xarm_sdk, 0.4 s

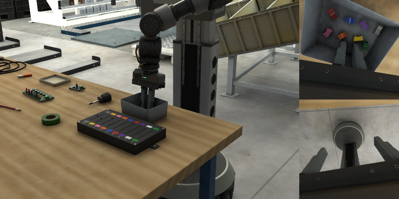R 375 -97 343, 0 0 -100, 0 -100 0, 110. L 606 129 25, 12 -1 -99, -14 -99 0, 16. Camera 1668 761 533, -80 -47 -36, -50 87 -2
right.set_servo_cartesian([374.8, -96.8, 343.0, -179.9, 0.0, 0.0])
right.set_gripper_position(850)
left.set_servo_cartesian([605.7, 129.4, 25.0, -179.8, -6.9, -7.9])
left.set_gripper_position(120)

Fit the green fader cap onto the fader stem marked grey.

left.set_servo_cartesian([606.0, 128.9, 29.3, -180.5, -6.7, -7.1])
left.set_gripper_position(188)
